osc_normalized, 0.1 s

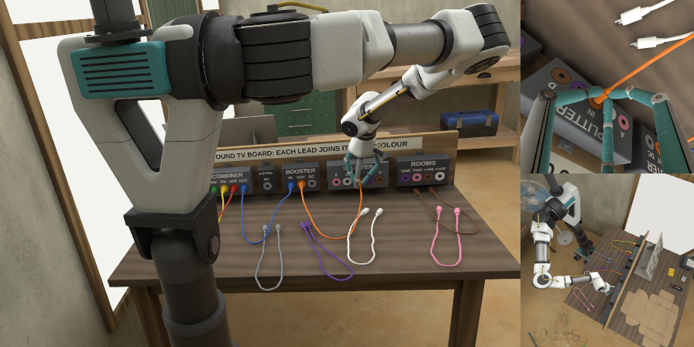R 643 -284 66, 35 12 -93, -38 93 -2, 8, tips 0 -14 199, 6 5 197, -7 5 198. Base. Camera -497 -338 616, 87 29 -40, 27 -96 -11

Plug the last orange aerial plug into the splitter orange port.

[0.016, 0.006, 0.004, 0.001, 0.005, -0.022, 0.75, 0.000, 0.031, -0.016, -0.025, -0.019, -0.016, 0.025, -0.019, -0.016, 0.000, 0.000, 0.000]
